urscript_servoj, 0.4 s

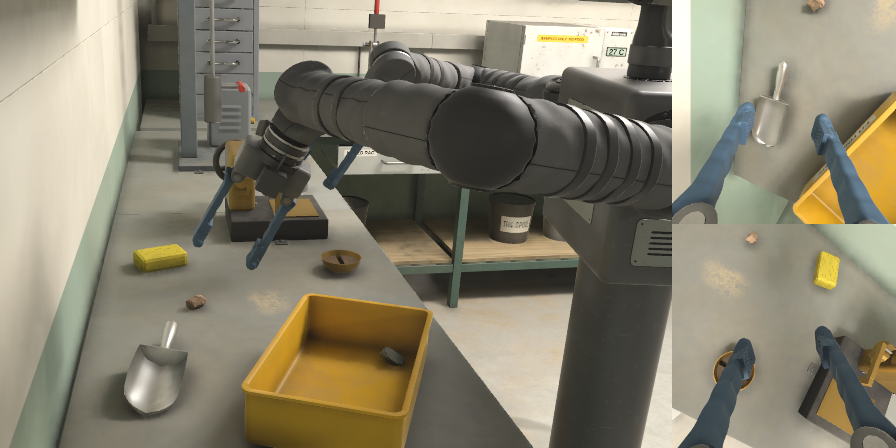R joints 80 76 -69 130 -131 83 -26, 517 -294 207, 57 19 -80, 73 -57 38, 72. L joints 104 35 -99 101 -127 84 -36, 633 112 190, 46 -10 -88, -88 -16 -44, 68. Camera 494 1093 557, -2 -95 -32, -100 0 4
servoj([1.3949, 1.3177, -1.2029, 2.2668, -2.2807, 1.4569, -0.4529]) # right
rq_move(107) # right
servoj([1.8121, 0.6049, -1.7355, 1.7606, -2.2092, 1.4584, -0.6319]) # left
rq_move(114) # left

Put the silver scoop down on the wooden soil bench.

halt
